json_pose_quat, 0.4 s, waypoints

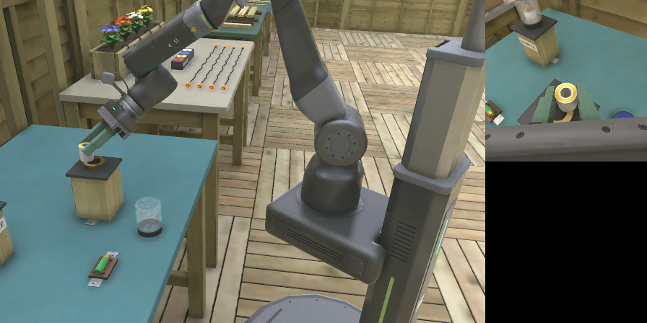R 503 387 171, 25 78 -57, 95 -31 0, 28. Base. Camera -323 853 628, 54 -69 -48, -77 -63 4
{"arm": {"position": [0.503, 0.387, 0.171], "rotation": [0.274, -0.716, -0.520, -0.376], "gripper": 0.028}, "base": [0.000, 0.000, 0.000]}

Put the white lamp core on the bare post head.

{"arm": {"position": [0.499, 0.387, 0.169], "rotation": [0.273, -0.717, -0.522, -0.373], "gripper": 0.024}}
